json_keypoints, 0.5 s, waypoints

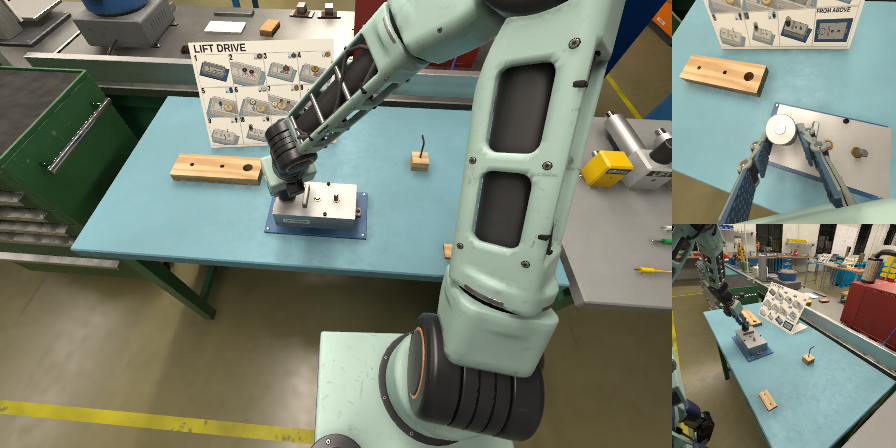R 460 275 125, 43 21 -88, 44 -90 0, 44. Base. Camera -11 137 693, 54 2 -84, 3 -100 0
{"arm": {"points": [408.3, 249.7, 230.7, 446.2, 303.6, 125.4, 474.0, 245.9, 125.4]}, "base": [0.0, 0.0, 0.000]}

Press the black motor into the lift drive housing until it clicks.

{"arm": {"points": [409.3, 250.3, 236.5, 448.4, 299.3, 130.6, 472.1, 250.4, 130.7]}, "base": [-0.1, 0.0, 0.000]}
